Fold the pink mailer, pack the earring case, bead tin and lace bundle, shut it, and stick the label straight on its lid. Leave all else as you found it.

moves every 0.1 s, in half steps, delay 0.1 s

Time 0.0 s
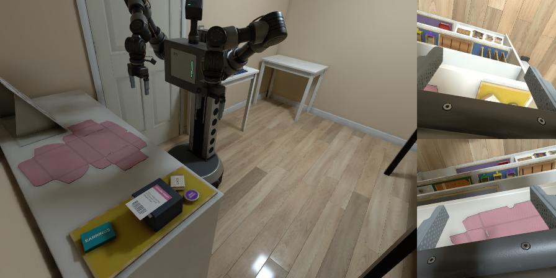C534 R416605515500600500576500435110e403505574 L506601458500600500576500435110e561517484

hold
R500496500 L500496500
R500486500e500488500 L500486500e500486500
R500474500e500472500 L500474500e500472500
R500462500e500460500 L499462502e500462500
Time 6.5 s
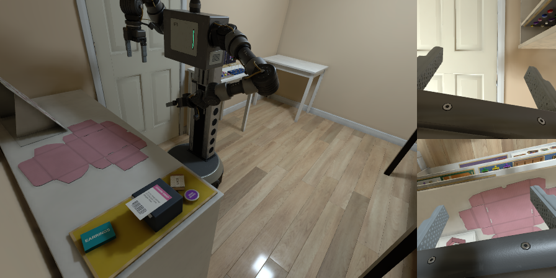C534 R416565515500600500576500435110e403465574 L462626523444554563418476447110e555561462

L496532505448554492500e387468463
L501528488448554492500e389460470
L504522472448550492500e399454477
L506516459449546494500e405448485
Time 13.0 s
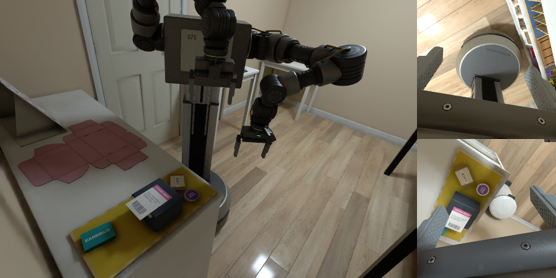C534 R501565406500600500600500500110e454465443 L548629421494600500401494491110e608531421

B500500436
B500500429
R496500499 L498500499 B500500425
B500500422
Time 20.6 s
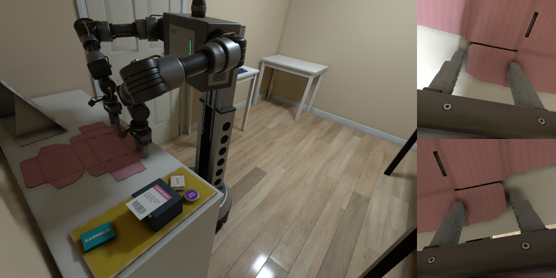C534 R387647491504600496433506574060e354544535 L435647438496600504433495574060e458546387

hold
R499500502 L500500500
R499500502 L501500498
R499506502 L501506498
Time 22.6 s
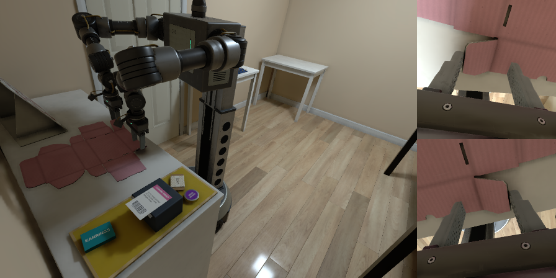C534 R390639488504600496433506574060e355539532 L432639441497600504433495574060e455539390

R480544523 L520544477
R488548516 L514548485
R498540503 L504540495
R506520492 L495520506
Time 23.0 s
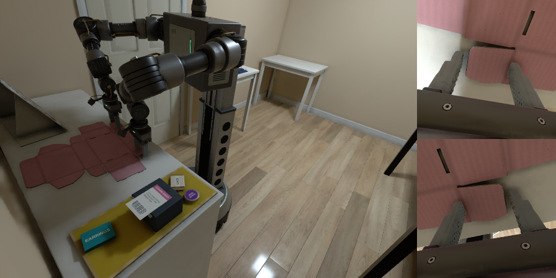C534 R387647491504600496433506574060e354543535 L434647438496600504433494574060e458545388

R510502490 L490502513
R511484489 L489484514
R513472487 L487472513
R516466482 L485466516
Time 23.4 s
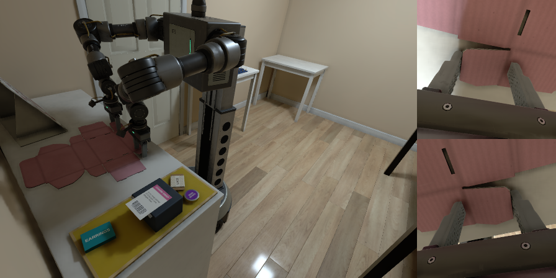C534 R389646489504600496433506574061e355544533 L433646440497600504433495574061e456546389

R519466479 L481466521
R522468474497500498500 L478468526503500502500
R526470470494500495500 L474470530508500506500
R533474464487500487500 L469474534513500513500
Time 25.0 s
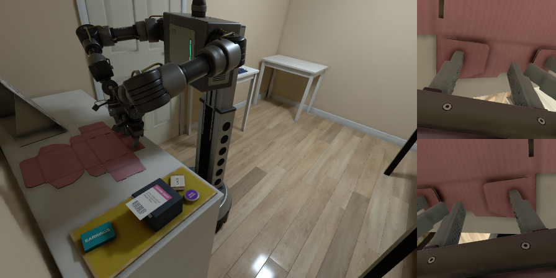C534 R403644473523594475437534570060e355551536 L418644456477594525437466570060e459553388

R479452524511500511500 L521450476489500489500
R472430534516500515500 L530430468484500485500
R466430534519500517500 L531430460479500484500
R450458512515500519500 L508458451479500488500
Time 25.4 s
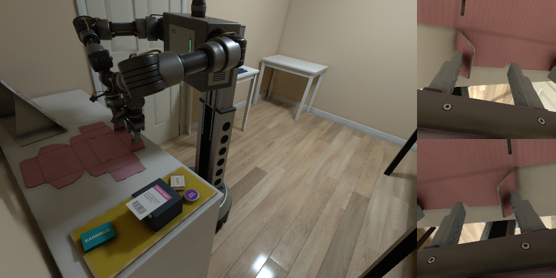C534 R397632479513598484434520573060e354537534 L424632449486598515434480573060e456538388

R435498485507502521500e503480482 L478498437479498494500e487468513
R410524463503502522500e510492470 L452524415478498498500
R391532451500502523500 L438532397476498502500
R388534446498502519500 L436534393482498507500
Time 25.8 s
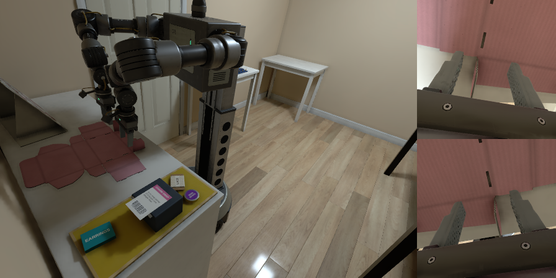C534 R382633474500599488433509574060e356534530 L417633435488599501433491574060e455534390

R391538448495500514500 L437536395488500509500
R388536446493500509500 L435536394491500508500
R394538448491500508500 L436538400493500509500
R425544463492500507500 L454544429494498508500
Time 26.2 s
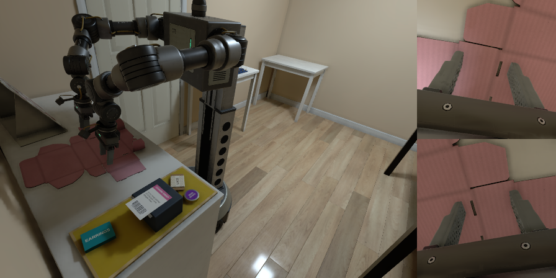C534 R359641463491598484433506574060e357539526 L404641413484598492433495574060e457538388

R459546478 L475546460
R485530491 L491528485
L498508496
R500502500499500502500
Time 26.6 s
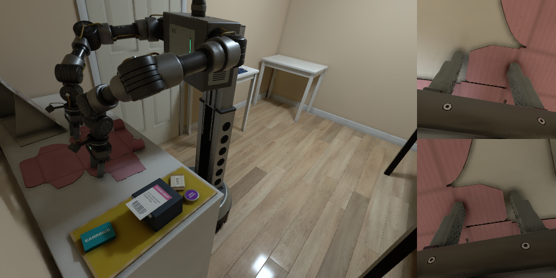C534 R351648459489598482433506574060e359546523 L399648405481598490433494574060e457545389

hold
hold
hold
R508502493 L494500508
R513502487 L486500515
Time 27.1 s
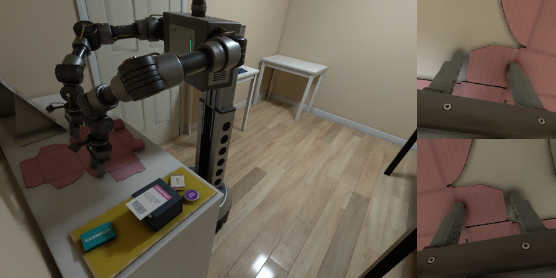C534 R351648459488598482433505574060e359546523 L399648405481598490433494574060e457545389

R513496487 L489494511
R509488492 L496486505
R506478492 L496478505
R508474493e498476499 L495474506e493476502
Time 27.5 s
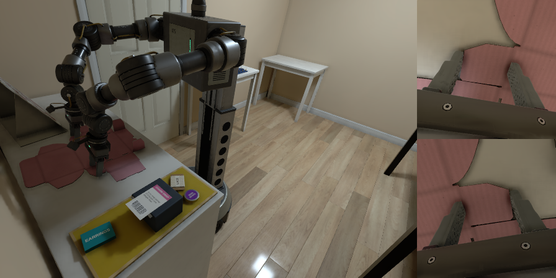C534 R352647457488598483433505574061e360545521 L398646407482598490433495574061e455544390

R512470491 L493470509e492474504
R513468487 L487468513
R516466482 L484466518
R517470481 L484470518
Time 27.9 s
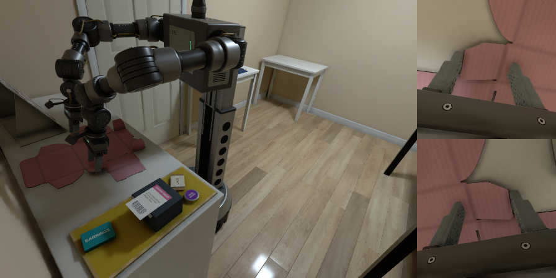C534 R353641457488598483433505574061e360541521 L397641408482598490433495574061e454540390

R509486492 L494484508
R495504506 L505504494
R484528518 L516528479
R479546524 L521546476
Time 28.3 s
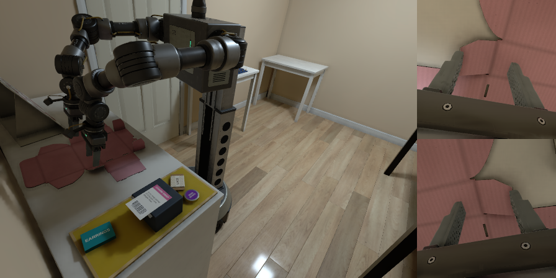C534 R354638455488598482433505574060e360539520 L396638409481598490433495574060e454537391

R488548516 L514546485
R498538503 L504538498
R508518493 L494520508
R511502489 L491504511
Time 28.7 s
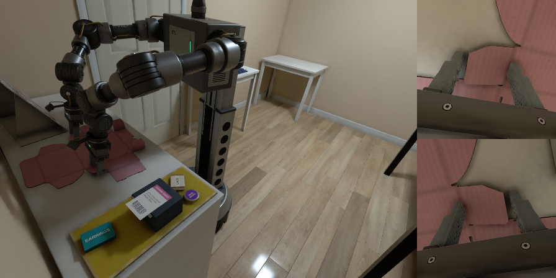C534 R351647458489598482433506574060e359545522 L398647406481598490433494574060e456544389

R513484487 L489484511
R513472487 L487472513
R516466482 L484466518
R519468479498500499500 L480466523
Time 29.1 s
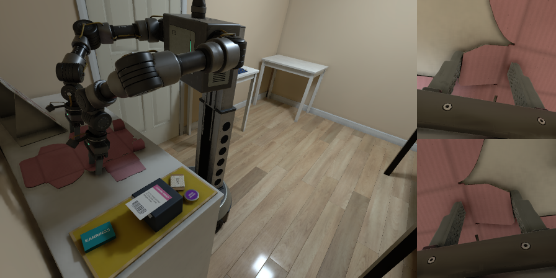C534 R353645456488598482433505574061e360544520 L397645408481598490433495574061e454543391

R524468473497500498500 L476466527503502502500
R529470469493500492500 L473468532508502506500
R533474464487500487500 L470476535513500513500
R534482463482500484500e494498518 L467482536518500516500
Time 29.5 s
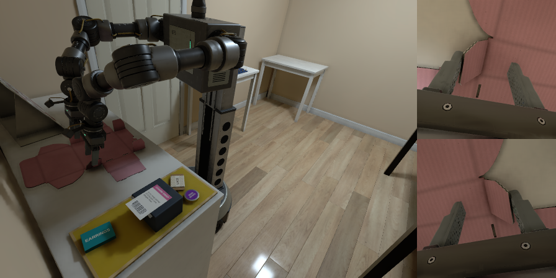C534 R358638451490597480433508574060e361540518 L392638413480598492433492574060e452539393

R531494466481500483500 L470496532519500517500
R526508472482500484500 L472508529519500517500
R520520477484500485500 L479518524516500515500
R515524481484500488500 L484522518515500514500
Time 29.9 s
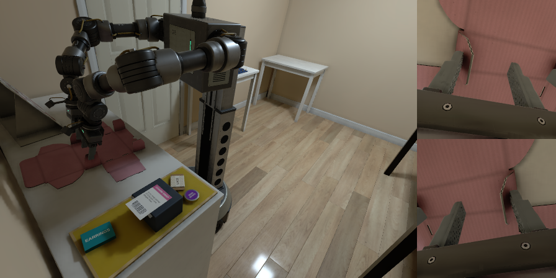C534 R364637444501595468435525572060e360542521 L386637420468595505435475572060e455542390

R511528486489500491500 L487528513
R509528492 L493528509e497520508
R506522495 L495522506e493510509
R501514498 L499516502
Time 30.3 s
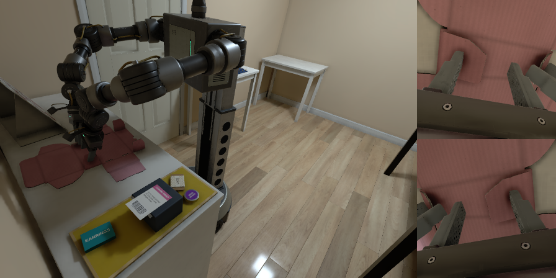C534 R367642441507592461437534570060e360549523 L383642423462592511437466570060e457548389

R500508500
R498500503502500501500 L501498498
R490476513506500505500 L511476489495500496500
R479450524513500510500 L521450476489500489500
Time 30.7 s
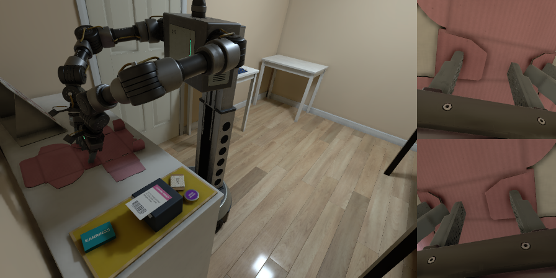C534 R367644441507592461437534570060e360550522 L383644423462592510437466570060e456549390

R470430532516500515500 L530430468484500485500
R469428537518500516500 L533426467482500484500
R479452524513500513500 L523452477487500487500
R491482508 L507482491
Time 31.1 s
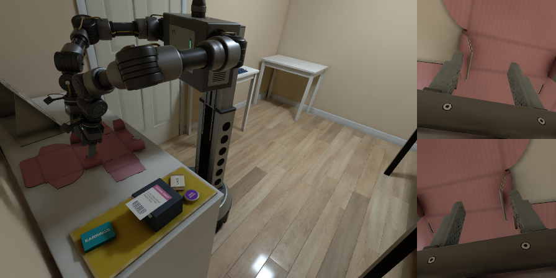C534 R361631447498596471435521573060e359538523 L388631417471596501435479573060e456536389

L500500497498500499500
hold
hold
hold
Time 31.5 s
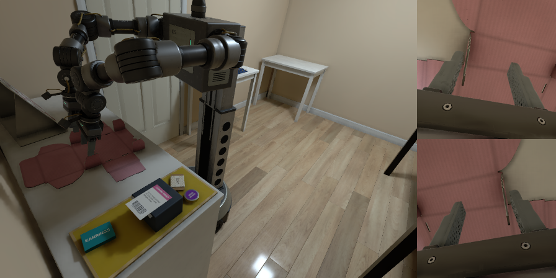C534 R360629448496596473434517573060e359535522 L389629416473596499434483573060e455534389

hold
hold
L499500502
hold
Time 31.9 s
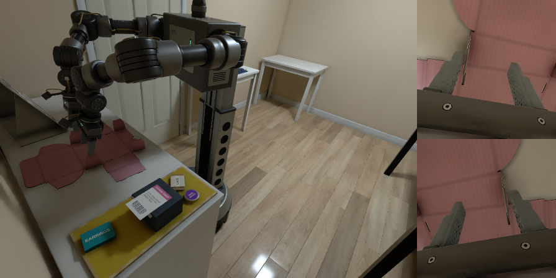C534 R360629448496596473434517573060e359535522 L389629416473596498434483573060e455534389

hold
L502498501
hold
R507502513503500500500 L515502504500500497500
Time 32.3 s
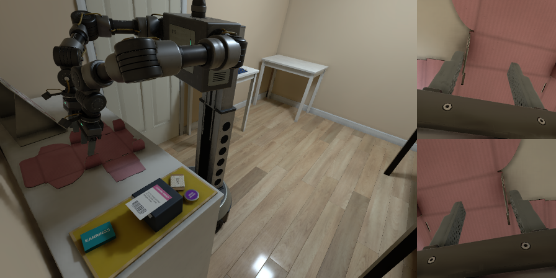C534 R360629448496596473434517573060e359535522 L389629416473596498434483573060e455534390

R516506538510500500500 L539506508500500490500
R523510568518500499500 L570510514498502483500e508490493
R529516593522498497500 L597516515497504478500
R518526605521498496500e483496538 L607526499500504477500
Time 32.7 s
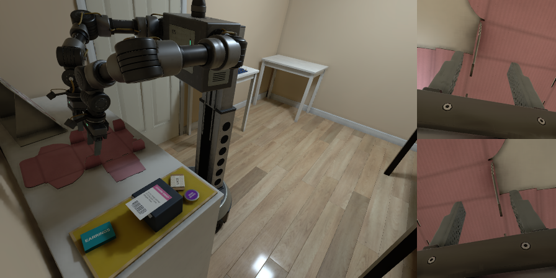C534 R364630458496598482434511574060e358534525 L400630418481598498434489574060e457533388

R492542605515500494500 L604542474506502482500
R470552601512500491500 L597552456508500486500
R464556596510498490500 L592556450509500489500
R470552575508498493500 L572552462506500492500e551530466
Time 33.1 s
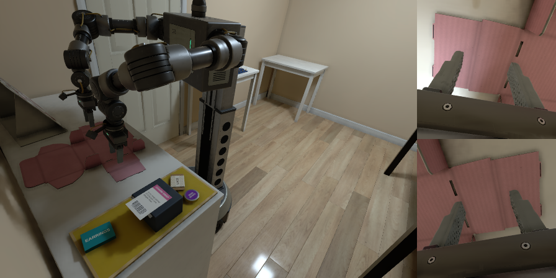C534 R362639480501600493434506575060e353538538 L421639413493600502434494575060e469539379

R482552549505500496500 L544552479504500495500e528526484
R494538521 L519540492e507526498
R499518504 Le503516500
R504506495 L496504505
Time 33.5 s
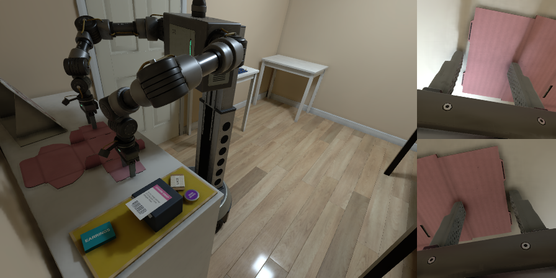C534 R358648489504600496434506575060e353543541 L430648409496600504434495575060e472543377

R510502490 L491500511
R513498487 L490496513
R509492489 L492490507
R506482492 L494480505
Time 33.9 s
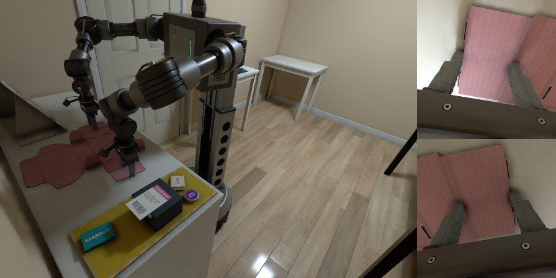C534 R359649488503600496434505575061e353543540 L429648410497600504434495575061e471544377

R507474491 L494474508
R511468489 L491468511
R512464484 L488466516
R516464479 L483464519
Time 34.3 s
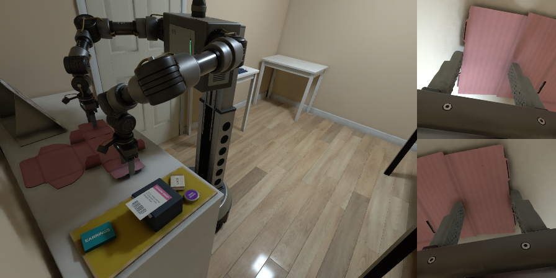C534 R360644487502600497434504575062e353540540 L428644410497600503434496575061e471541377

R520466475 L479466524
R518472476 L478472521e485478509
R515484481e503486490 L485484516e489484507
R504500495 L496500502
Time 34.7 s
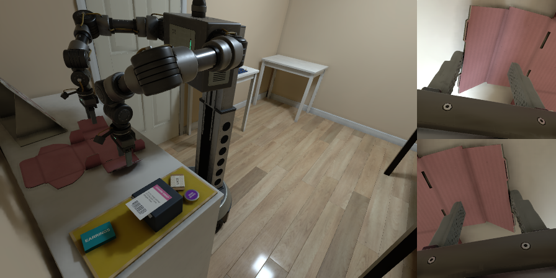C534 R362637484502600497434504575061e353536538 L425637413497600503433496575061e468536379

R490514510 L510514487
R480532523 L520530477
R475544526 L525544471
R480546523 L520548477
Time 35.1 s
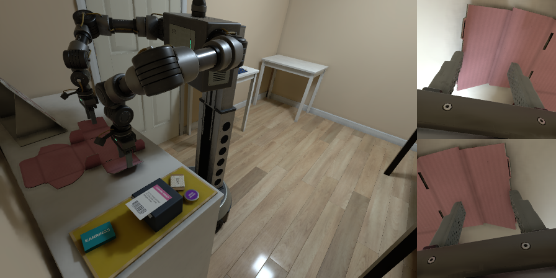C534 R360641487503600496434505575060e353539541 L428640411496600504434495575060e472539377

R489540511 L510542487
R504528498 L498528503
R513510487 L490510513
R515494484 L487492517
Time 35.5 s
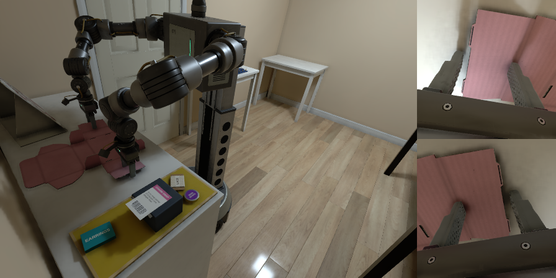C534 R358648488504600496434505575060e353543541 L429648409496600504434495575060e472543377

R513480487 L489480514
R514472485498500499500 L488472516
R516470482 L484470518
R517468481 L481468521
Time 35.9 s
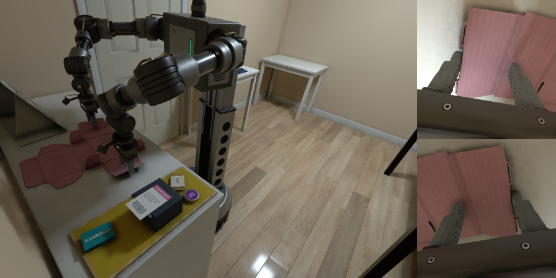C534 R361644486503600496434505575061e353540539 L427644411497600503433495575061e469540378

R519464479 L481464521
R519460479 L481460521
R516456479e504466485 L483458519e496486502
R520456477e503474490 L480456523e483466512
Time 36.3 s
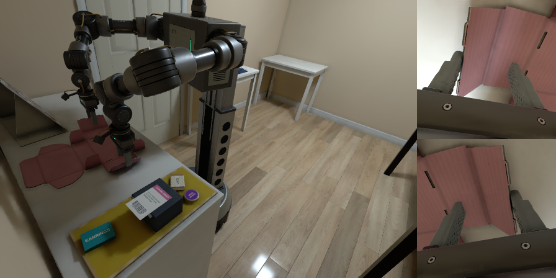C534 R364637483503600496434505575061e353536537 L424637415497600504434495575060e467536380

R522458474e509470479 L479460524e477458517
R526464472 L475462529
R527462468 L473462532
R534466463 L469464537
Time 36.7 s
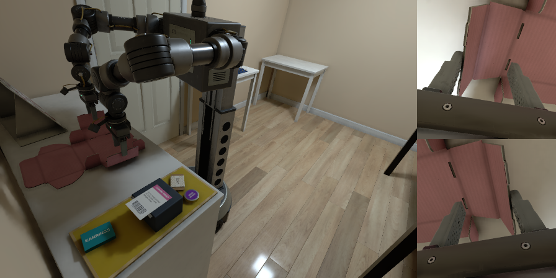C534 R368629478504600495434506575061e355530533 L420629420496600504434495575060e463530383

R539468457 L461468543
R544474450 L456474550
R546482447 L454482553
R545492449 L454492553
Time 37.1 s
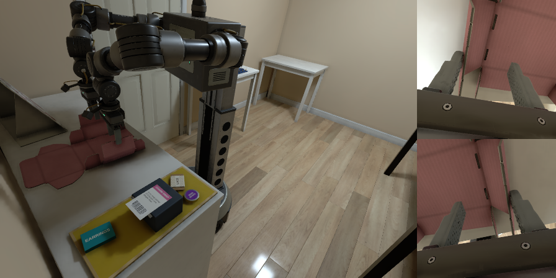C534 R377622468504600496434506575060e360526522 L411621430496600504434495575060e453526392

R545500449 L455500551
R535504461 L466504537
R519504479 L481504521
R490500510 L507500491
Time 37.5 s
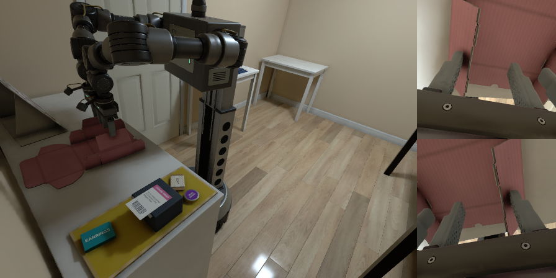C534 R385621459504600496434506575060e364527514 L403621438497600504434495575060e447527399

R459498547 L541498453
R434506575e459490579 L565504426e565492432
R426522587e460502588 L576520415e576502425
R433526577 L570528423e571512434
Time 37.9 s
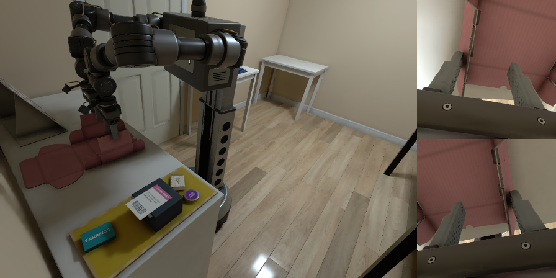C534 R378622467504600495434506575060e359526523 L410621431496600504434494575060e454526391

R450522555 L551524444e553512455
R471496538 L534496466
R485456529 L526456482
R494444521 L519444492
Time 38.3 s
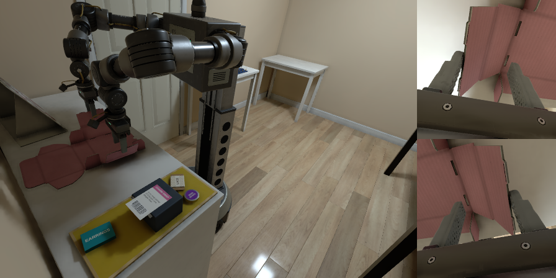C534 R366624480504600495434506575060e354525538 L422624417496600504434494575060e468525380

R500466510 L510466497
hold
hold
hold
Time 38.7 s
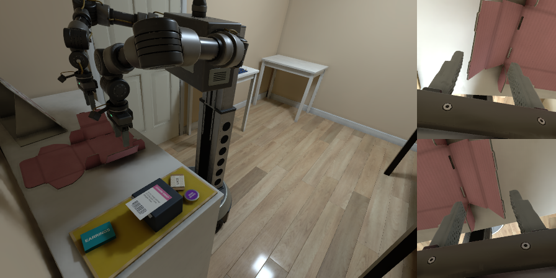C534 R366617482504600495434506575060e354522540 L424617417496600504434494575060e469522379

hold
hold
R503498502
hold
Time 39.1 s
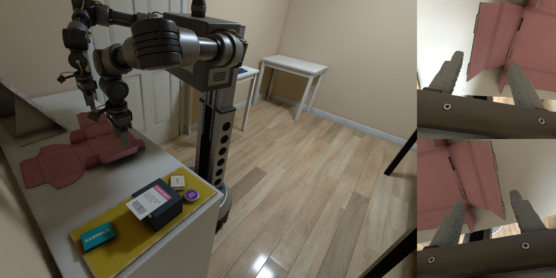C534 R366618482504600495434506575060e354522540 L424617417496600504434494575060e469522380

hold
hold
L502500501
R501500498500506500514 L504500505500500500472
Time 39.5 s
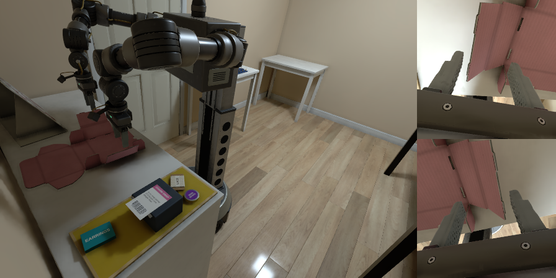C534 R366618482504600495434506575060e354522540 L424618417496600504434494575060e469522380

R504500488497534500500 L507508523495500504500
R507500478493564499500 L515518547488500509500
R509502472490580500500 L521528574482500514500
R506502472492584501500 L527534592478498518500
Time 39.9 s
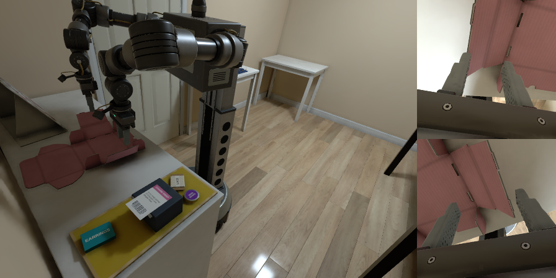C534 R367618479502600491460509591074e353525540 L426620423492600498434496575032e463524384

R507502475492582501500e503510482 L529536600477498520500e388514608
R508500473492582501500 L528538598478500518500e374502650
R508500473490582500500 L516544568483500512500e404518631
R508502473490582500500 L500552533489498507500
